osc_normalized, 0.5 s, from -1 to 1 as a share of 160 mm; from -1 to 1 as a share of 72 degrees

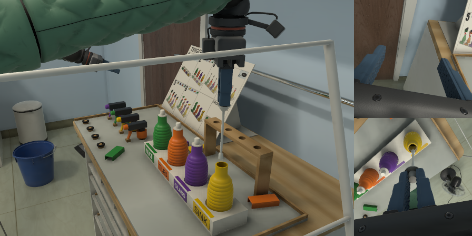R 914 -392 298, 0 0 -100, -11 -99 0, 11. L 650 503 151, 91 11 -41, 12 -99 0, 78. Base. Camera 751 -969 498, 11 92 -38, 99 -12 0

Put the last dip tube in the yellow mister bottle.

[0.019, -0.004, -0.442, -0.001, 0.007, 0.000, 1.00, 0.000, 0.001, -0.001, 0.000, 0.000, 0.000, -0.42, 0.000, 0.000, 0.000]
